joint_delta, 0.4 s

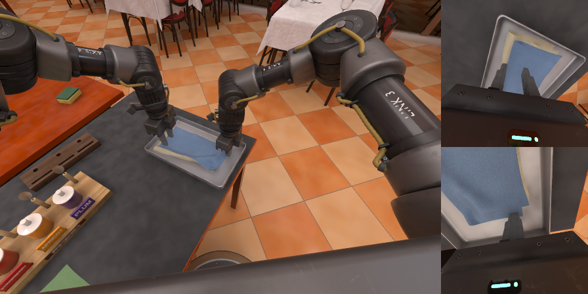R joints 98 7 -123 92 -58 7 120, 524 -88 17, 1 0 -100, 81 -58 0, 0. L joints 104 9 -127 83 -57 18 -131, 580 134 67, -1 0 -100, 90 -43 -1, 32. Torso joints 658. Base. Head -7 53. Camera 124 -9 586, 60 -7 -80, -12 -99 0

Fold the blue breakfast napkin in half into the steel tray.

R499499500499500501500503 L448476487420514495461500
